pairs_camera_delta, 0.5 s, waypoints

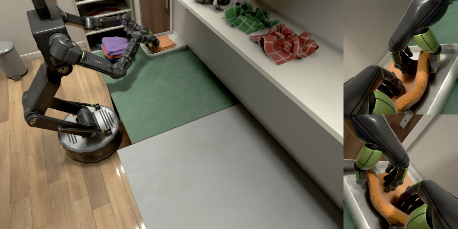R -148 -506 1706, 13 47 87, 53 -78 34, 35, tips 15 22 124, 21 72 125, 4 71 125, -13 72 122, -28 74 109. L -187 -555 1751, 24 65 72, -97 9 24, 34, tips 15 -22 125, 21 -71 125, 4 -71 125, -12 -72 121, -28 -73 109. Base. Camera 1803, 0 -65 -76

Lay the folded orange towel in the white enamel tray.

R: position x=+2 y=-1 z=-2 grip=-1 thumb thumb_x=+0 thumb_y=+0 thumb_z=+0 index index_x=+0 index_y=+0 index_z=+0 middle middle_x=+0 middle_y=+0 middle_z=+0 ring ring_x=+0 ring_y=+0 ring_z=+0 little little_x=+0 little_y=+0 little_z=+0 | L: position x=+2 y=-3 z=+0 grip=-1 thumb thumb_x=+0 thumb_y=+0 thumb_z=+0 index index_x=+0 index_y=+0 index_z=+0 middle middle_x=+0 middle_y=-1 middle_z=+0 ring ring_x=+0 ring_y=+0 ring_z=+0 little little_x=+0 little_y=+0 little_z=+0 | base forward=+0 left=+0 turn_left=+0.0
